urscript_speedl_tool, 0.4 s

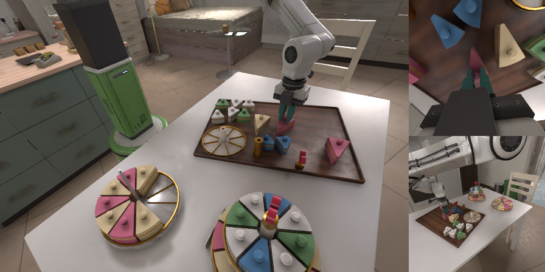R 248 422 546, 0 100 0, -77 0 64, 17. Base. Camera 484, -7 66 75, 99 10 0

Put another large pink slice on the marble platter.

speedl(in_tool([0.000, -0.001, -0.028, 0.00, 0.00, 0.00]), a=5)
rq_move(223)
set_base([0.000, 0.000, 0.000])
